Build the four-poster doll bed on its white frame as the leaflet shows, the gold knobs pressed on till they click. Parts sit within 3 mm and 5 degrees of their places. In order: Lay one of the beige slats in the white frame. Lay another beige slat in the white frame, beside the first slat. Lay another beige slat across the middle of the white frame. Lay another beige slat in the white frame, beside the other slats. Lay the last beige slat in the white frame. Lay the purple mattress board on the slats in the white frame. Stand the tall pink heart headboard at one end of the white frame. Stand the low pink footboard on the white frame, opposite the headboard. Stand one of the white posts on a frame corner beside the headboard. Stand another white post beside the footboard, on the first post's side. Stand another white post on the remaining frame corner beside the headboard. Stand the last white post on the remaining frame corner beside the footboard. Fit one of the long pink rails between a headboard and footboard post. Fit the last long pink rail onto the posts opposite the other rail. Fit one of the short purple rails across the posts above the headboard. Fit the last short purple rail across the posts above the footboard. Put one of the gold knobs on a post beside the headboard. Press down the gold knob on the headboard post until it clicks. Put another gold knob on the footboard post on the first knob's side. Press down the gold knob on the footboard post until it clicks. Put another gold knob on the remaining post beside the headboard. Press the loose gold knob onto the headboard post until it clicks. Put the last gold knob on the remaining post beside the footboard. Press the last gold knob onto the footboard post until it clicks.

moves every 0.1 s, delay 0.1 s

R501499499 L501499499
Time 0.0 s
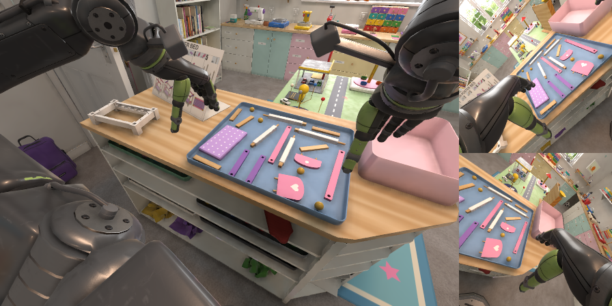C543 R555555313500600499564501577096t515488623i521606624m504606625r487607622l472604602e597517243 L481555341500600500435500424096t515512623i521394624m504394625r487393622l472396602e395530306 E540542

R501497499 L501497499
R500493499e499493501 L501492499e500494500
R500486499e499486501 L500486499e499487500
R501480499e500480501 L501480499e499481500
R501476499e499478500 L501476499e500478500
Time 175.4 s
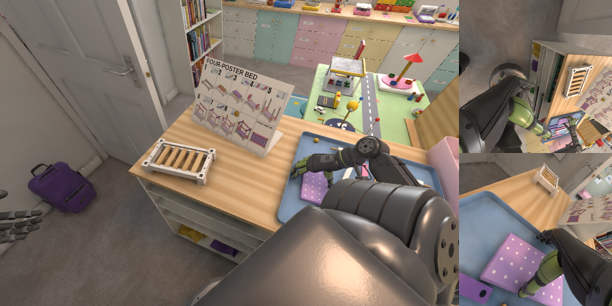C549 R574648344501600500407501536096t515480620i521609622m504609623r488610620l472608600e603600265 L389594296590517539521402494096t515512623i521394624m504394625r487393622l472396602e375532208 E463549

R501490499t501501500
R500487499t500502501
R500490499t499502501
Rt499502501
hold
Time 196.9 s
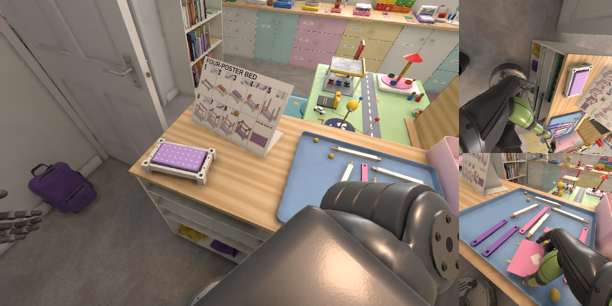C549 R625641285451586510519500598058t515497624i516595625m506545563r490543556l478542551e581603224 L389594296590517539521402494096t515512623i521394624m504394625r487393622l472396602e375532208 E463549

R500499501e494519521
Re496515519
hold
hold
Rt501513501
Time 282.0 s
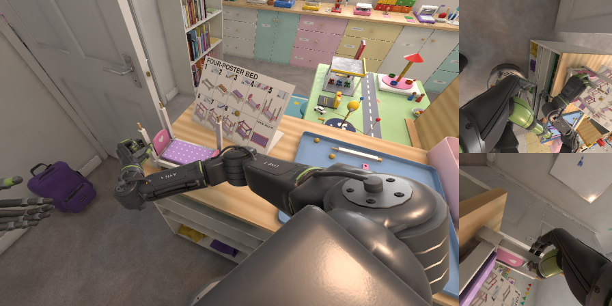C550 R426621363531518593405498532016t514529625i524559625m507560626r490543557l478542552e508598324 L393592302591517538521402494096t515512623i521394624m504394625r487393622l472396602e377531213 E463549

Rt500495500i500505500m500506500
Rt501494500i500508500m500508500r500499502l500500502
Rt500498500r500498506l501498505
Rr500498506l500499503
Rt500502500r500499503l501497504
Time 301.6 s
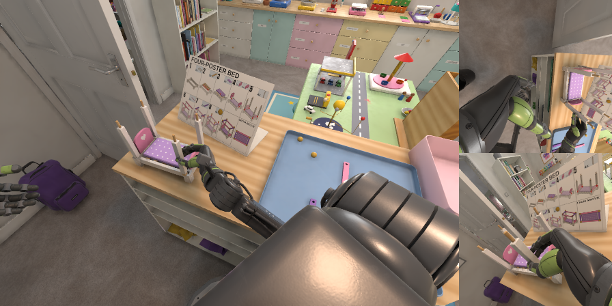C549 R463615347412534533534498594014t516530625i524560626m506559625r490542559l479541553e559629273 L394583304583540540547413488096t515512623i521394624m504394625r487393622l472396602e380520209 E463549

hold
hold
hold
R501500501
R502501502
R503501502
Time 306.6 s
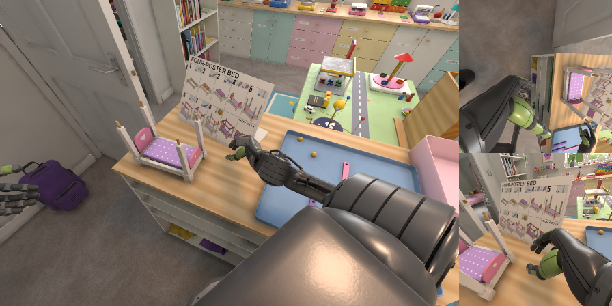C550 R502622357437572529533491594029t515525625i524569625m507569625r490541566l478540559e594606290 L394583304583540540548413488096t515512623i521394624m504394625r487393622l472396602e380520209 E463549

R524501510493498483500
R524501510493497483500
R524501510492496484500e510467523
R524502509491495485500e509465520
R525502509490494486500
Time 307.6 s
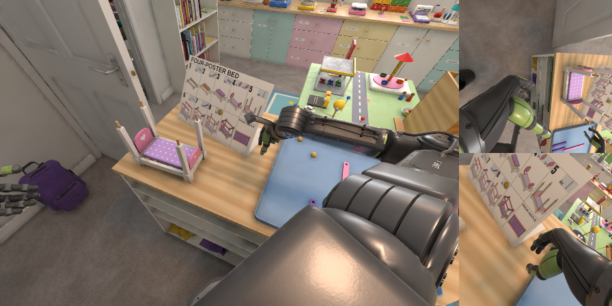C550 R532627366487599490510511599029t515525625i524569625m507569625r490541566l478540559e604572309 L394583304583540540548413488096t515512623i521394624m504394625r487393622l472396602e379520208 E463549

R526503500489488493500
R526504498490486494500
R526503496490485496500
R526503494491484498500
R525503493492484499500
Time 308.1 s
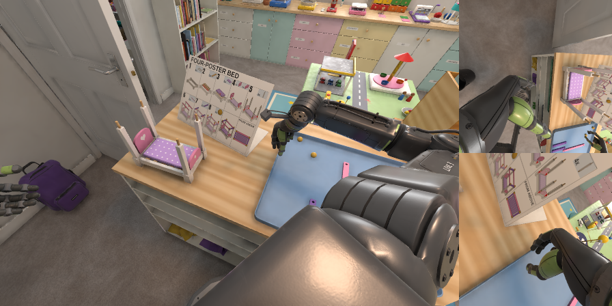C550 R545629365501596470490529595029t515525625i524569625m507569625r490541566l478540559e606573306 L394583304583540540548413488096t515512623i521394624m504394625r487393622l472396602e379520208 E463549

R525503491494483501500
R525503489497482503500
R525503488498482505500
R524503488498483505500
R524503487501483505500
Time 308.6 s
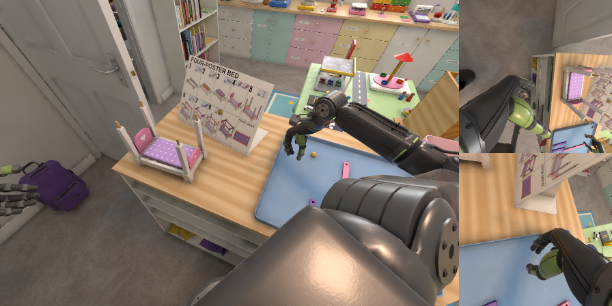C550 R561631360508593463456536582029t515525625i524569625m507569625r490541566l478540559e609580293 L394583304583540540548413488096t515512623i521394624m504394625r487393622l472396602e379520208 E463549

R524502487504483506500
R525502487505483506500
R525502486506484506500
R525502486507484506500
R526503486508485505500
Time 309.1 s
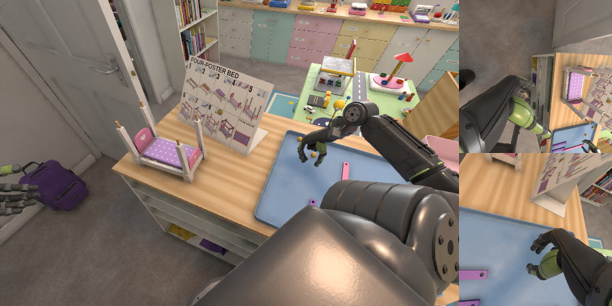C550 R574633353507596474429523567029t515525625i524569625m507569625r490541566l478540559e610587279 L394583304583540540548413488096t515512623i521394624m504394625r487393622l472396602e379520209 E463549

R527503485509485505500
R529504484510486505500
R536505482510486505500e495512476
R540507480510487505500e492515479
R538510480507491504500e493511485
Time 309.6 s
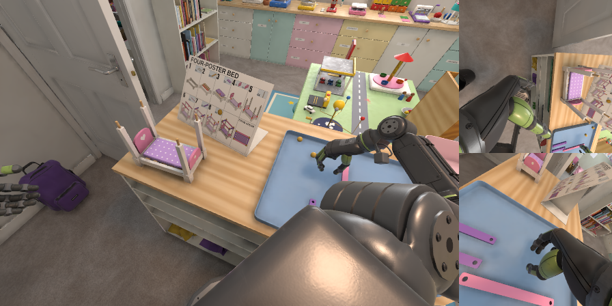C550 R590635347503600492414507550029t515525625i524569625m507569625r490541566l478540559e608591268 L394583304583540540548413488096t515512623i521394624m504394625r487393622l472396602e379520209 E463549

R534512483504495501500
R523514489502497500500
R512513494
R504507498
R501502499
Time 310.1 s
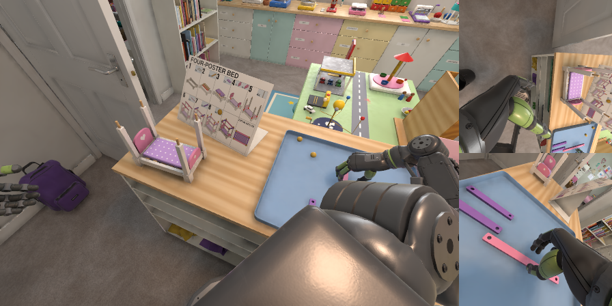C550 R605643340499600500409499542029t515525625i524569625m507569625r490541566l478540559e606595263 L394583304583540540548413488096t515512623i521394624m504394625r487393622l472396602e379520209 E463549

hold
hold
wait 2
R498499499
hold
R498499499
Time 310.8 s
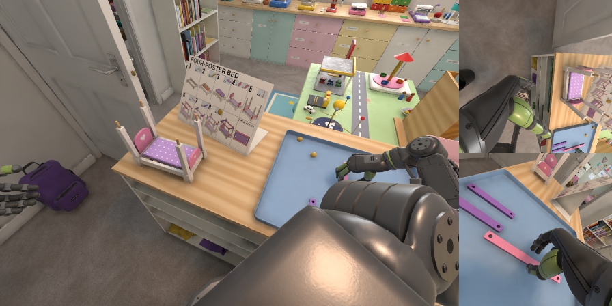C550 R605643339500600500409500542029t515525625i524569625m507569625r490541566l478540559e606595263 L394583304583540540548413488096t515512623i521394624m504394625r487393622l472396602e379520209 E463549

hold
hold
hold
Re497505502
Re490516505
Re484523508
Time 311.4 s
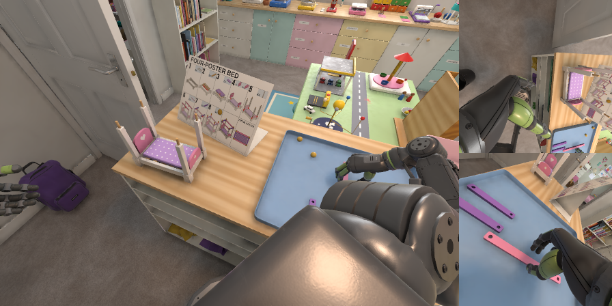C550 R604643339500600500409500542029t515525625i524569625m507569625r490541566l478540559e605596263 L394583304583540540548413488096t515512623i521394624m504394625r487393622l472396602e379520209 E463549

R500498500e481524511
Re480522513
Re480521515
R499499499e480520516
Re482516515
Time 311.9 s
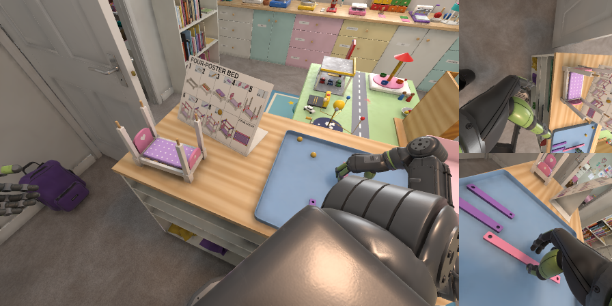C550 R605643339500600500409500542029t515525625i524569625m507569625r490541566l478540559e595608269 L394583304583540540548413488096t515512623i521394624m504394625r487393622l472396602e379520209 E463549

hold
hold
hold
R501501500
R503504500e504497499
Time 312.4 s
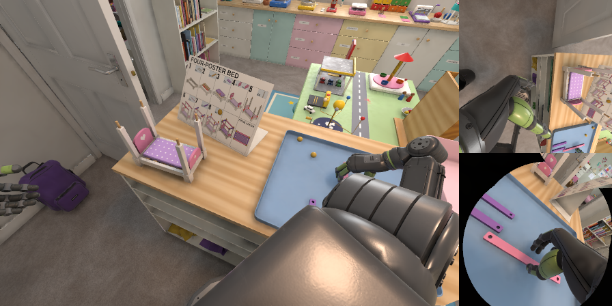C550 R605643339500600500409500542029t515525625i524569625m507569625r490541566l478540559e591612273 L394583304583540540548413488096t515512623i521394624m504394625r487393622l472396602e379520209 E463549

R502507500e505496497
R500509500e504497496
R500510499500500500500e504497495
R500509499e504497495
R500507499e503497496
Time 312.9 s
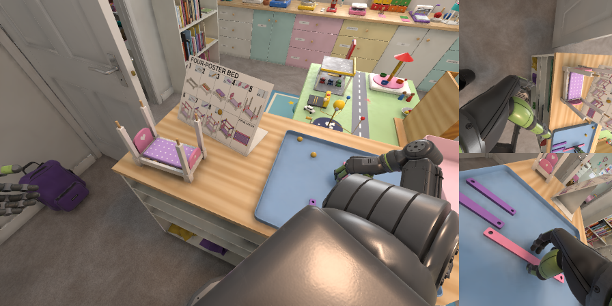C550 R605648340500600500409500542029t515525625i524569625m507569625r490541566l478540559e593610270 L394583304583540540548413488096t515512623i521394624m504394625r487393622l472396602e379520209 E463549

R499505499e503497497
R499502499
hold
Rt500500499
hold
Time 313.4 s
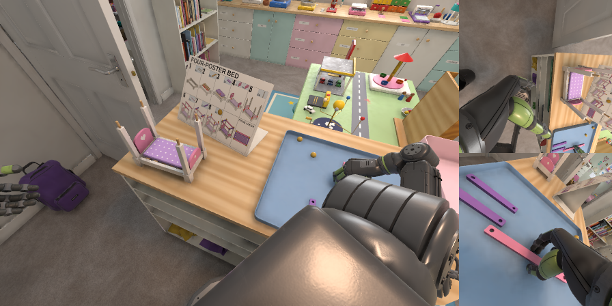C549 R605650340500600500409500542030t515524624i524569625m507569625r490541566l478540559e594610270 L394583304583540540548413488096t515512623i521394624m504394625r487393622l472396602e379520209 E463549

R500501499t500506499i500496500m500495500
Rt500505500
hold
Rt500503500i500496500m500495500
Rt500504500m500495500
Ri500496500m500495500
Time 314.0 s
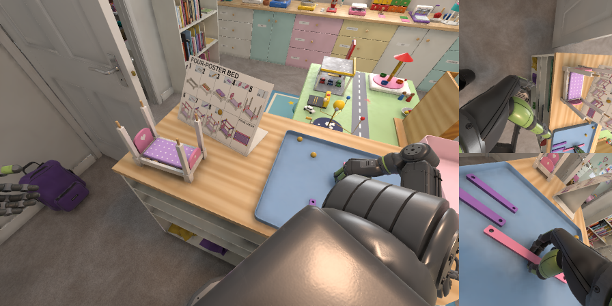C549 R605650340500600500409500542019t515529624i524563625m507562625r490541566l478540559e594610270 L394583304583540540548413488096t515512623i521394624m504394625r487393622l472396602e379520209 E463549

Rt500502500i500496500m500498500
Rt500499500i500496500m500501500
Rt500504499i499500500m500498499
Rt501509498i499499499m499496499r500500499l500500499
Rt501513497i499497499m499494498r500500497l501500497
Rt501513497i499496499
Ri499495499m500494498r500500497
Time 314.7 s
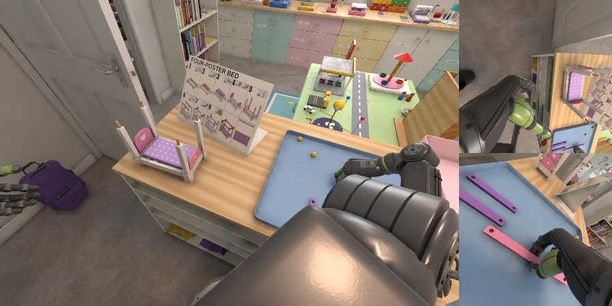C549 R605650340500600500409500542016t515530624i523561625m506561625r490540563l479540557e594610270 L394583304583540540548413488096t515512623i521394624m504394625r487393622l472396602e379520209 E463549

Rr500500497l501500498
R499500500l500500498
R498493500r500500497l500500498e506495497
R494484501r500500497l500500498e510491494
R485476503500501500500e507494496
R475471506i500495498r500501497l500501498e506494497
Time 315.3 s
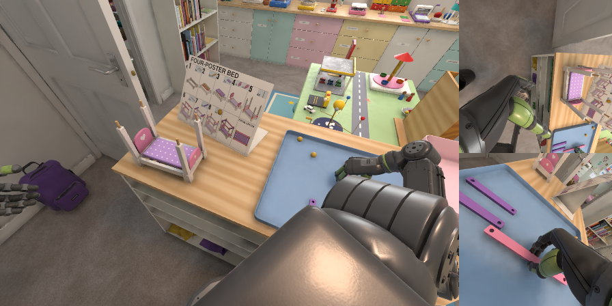C550 R603646340500600500409500542016t515530624i523561625m506561626r490540559l479540554e596607268 L394583304583540540548413488096t515512623i521394624m504394625r487393622l472396602e379520209 E463549

R465471509500503500500e505494497
R459473511500505500500e501499501
R456476512500507500500r500501499l500501499
R454477513500509501500
R454477513501512501500
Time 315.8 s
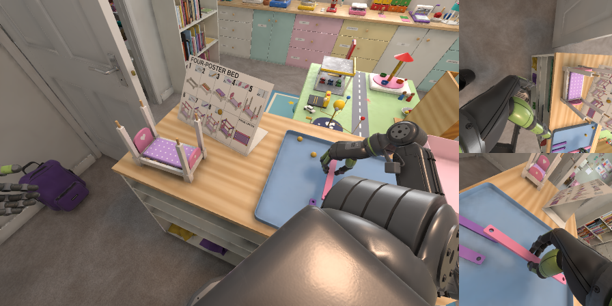C550 R585633346501600499412501548016t515530624i524561625m506561626r490541557l478541552e597606268 L394583304583540540548413488096t515512623i521394624m504394625r487393622l472396602e379520209 E463549

R454478513501514500500r499501499
R454478512500514500500
R455478512500515501500
R455478513501515501500
R454478513501515500500
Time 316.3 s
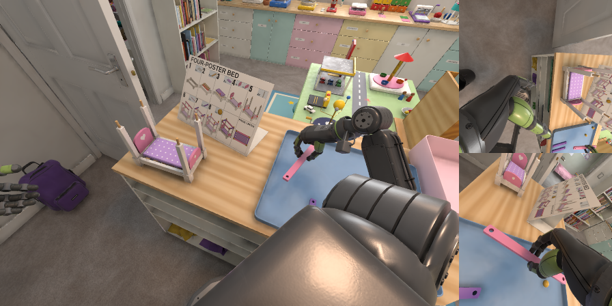C550 R560621353500600499427501568016t515530624i524561625m506561626r490542556l478541551e594609276 L394583304583540540548413488096t515512623i521394624m504394625r487393622l472396602e379520209 E463549

R455477512500515500500
R455477512500515501500e489494541
R454478512501515501500e486491545
R454478512501515500500e485486549
R455478512500515500500e480482551
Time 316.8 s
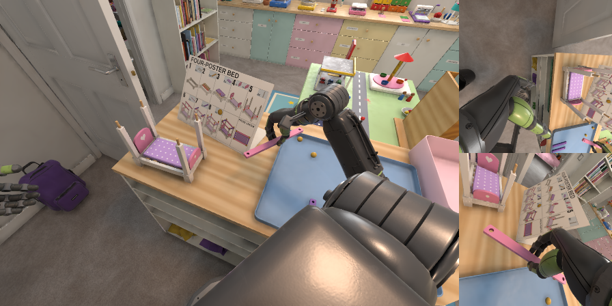C550 R535610361500600500449500586016t515530624i524561625m506561626r490542556l478541551e589606297 L394583304583540540548413489096t515512623i521394624m504394625r487393622l472396602e379520209 E463549

R455477512500515501500e479474552
R456478511501514501500e481466550
R459480511501514501500e473471545
R459479512500515501500e457481540
R455478512500514501500e449481537
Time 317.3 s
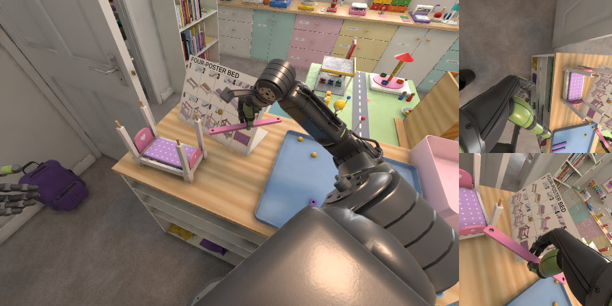C550 R511598368501600500474500597016t515530624i524561625m506561626r490542556l478541551e578592325 L394583304583540540548413489096t515512623i521394624m504394625r487393622l472396602e380520208 E463549

R453477512501514501500e449475533
R454477511501514500500e452468529
R454477511500514500500e456458526
R455477512500515501500e458452521
R456477512501515501500e457454514
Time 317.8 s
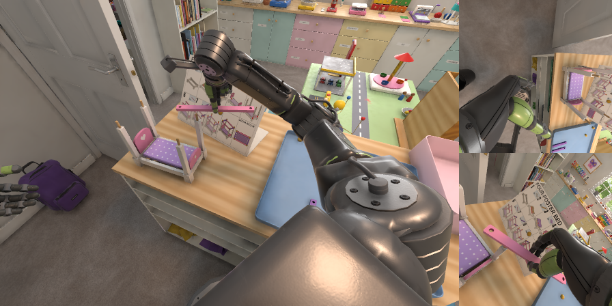C550 R486587375501600499501501600016t515530624i524561625m506561626r490542556l478541551e551576342 L394583304583540540548413489096t515512623i521394624m504394625r487393622l472396602e380520208 E463549

R455476512501514501500e452456508
R454479512501512501500e449459502
R454483512501511500500e449463496
R456495512501509500500t500512497i499496499m499493497r500501500e452472491 Le500500501
R459512512501507501500e456489487
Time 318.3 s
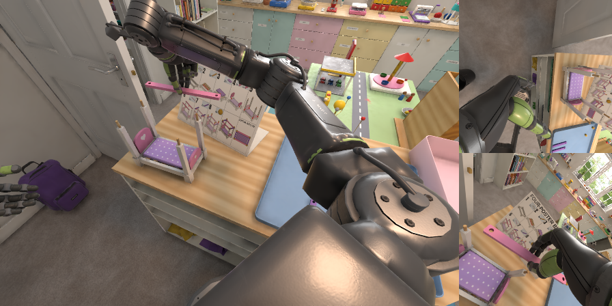C550 R460576382501600499527501596016t515530624i524561625m506561626r490542556l478541551e525552346 L394583304583540540548413488096t515512623i521394624m504394625r487393622l472396602e380520208 E463549

R471526508501504501500
R485533503
R496528501500500501500
R500519500
R502508500
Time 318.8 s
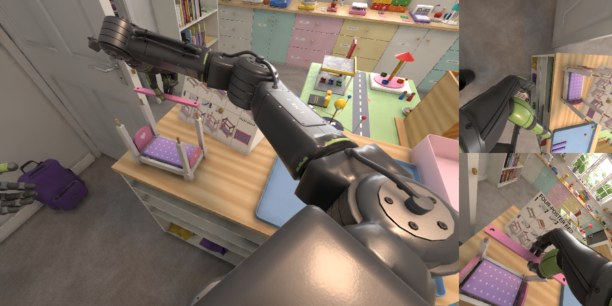C550 R447587386500600500534500594016t514530624i523561625m506561625r490543556l478541551e512552342 L395581304583540540548413488096t515512623i521394624m504394625r487393622l472396602e381519207 E463549

hold
R501499499
hold
hold
hold
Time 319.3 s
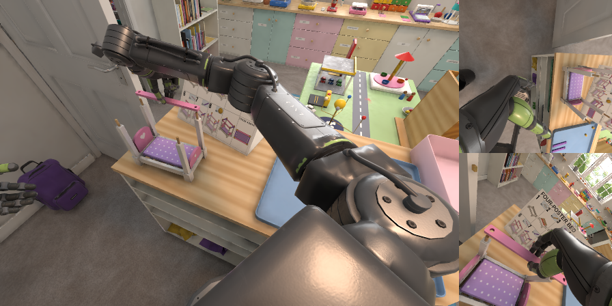C550 R447589386500600500534500594016t514530624i523561625m506561625r490543556l478541551e512554342 L394581304583540540547413488096t515512623i521394624m504394625r487393622l472396602e381519207 E463549

R502499499
R503499499
hold
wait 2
R499504500499498500500
R498508500499496500500
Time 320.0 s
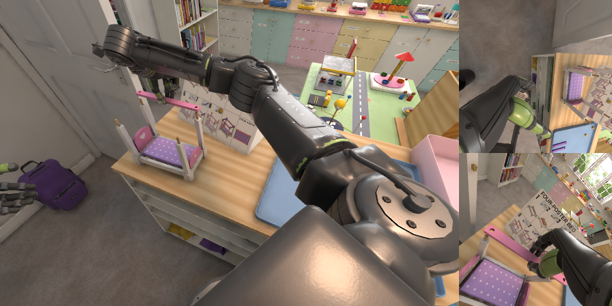C550 R447590386500600500534500594016t514530624i523561625m506561625r490543556l478541551e512554342 L394581304583540540547413488096t515512623i521394624m504394625r487393622l472396602e381519207 E463549

R499506499499497500500
R501502499
R501501499
R501502500
R501502500
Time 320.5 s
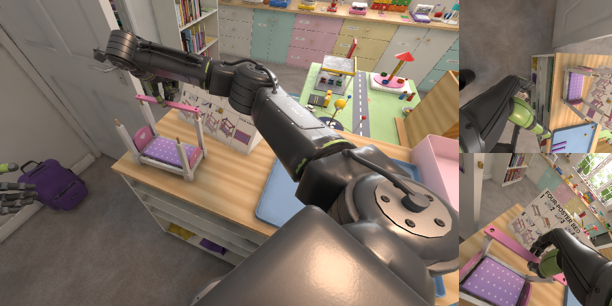C550 R446592386500600498531502595016t514530624i523561625m506561625r490543556l478541551e512555342 L394581304583540540547413488096t515512623i521394624m504394625r487393622l472396602e381519207 E463549

R501502499
R502502499t499511497
R502501499
R502500500
hold
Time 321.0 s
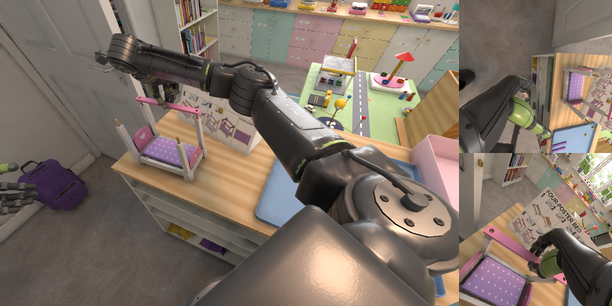C550 R446594386500600498531502595016t514530624i523561625m506561626r490543556l478541551e513556342 L394581304583540540547413488096t515512623i521394624m504394625r487393622l472396602e381519207 E463549

hold
R501499499
hold
R501501499
R502504500500501500500
R502505500
R502505499
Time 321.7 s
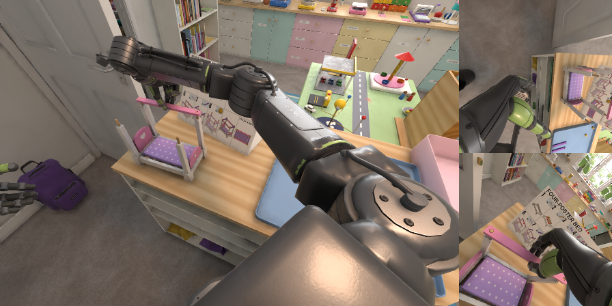C550 R446596387500600498532502595016t514530624i523561625m506561626r490543556l478541551e512557342 L394581304583540540547413488096t515512623i521394624m504394625r487393622l472396602e381519207 E463549

R501506499
R501506500
R501505500
R502504499
R502503499
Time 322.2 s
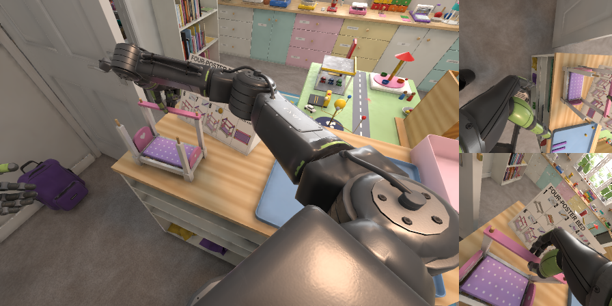C550 R446599386500600498532502595016t514530624i523561625m506561626r490543556l478541551e512559342 L394581304583540540547413488096t515512623i521394624m504394625r487393622l472396602e381519207 E463549

Rt500508498i500496499m500494497
Rt500503499i500499499m500498499
R501500499t500499500i500501500m500501500
Rt500497500i500504500m500504500
Rt500495500i500506500m500505500
Rt501495500i500506500m500507500r500498503l500499501
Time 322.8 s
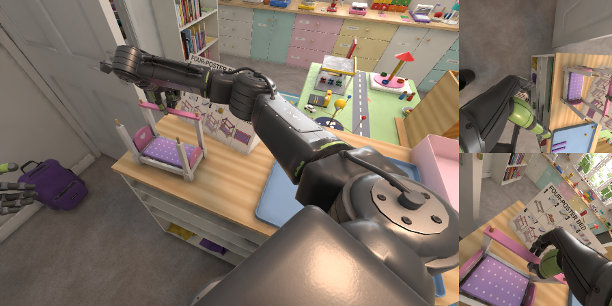C550 R446600386500600498532502595019t514528625i524563625m506562625r490543556l478541551e512559342 L394581304583540540547413488096t515512623i521394624m504394625r487393622l472396602e381519207 E463549

Rt501498500m500505500r500497504l501498505
Rr500498507l500499504
Rl500499503
Rr500500504l500500502
hold
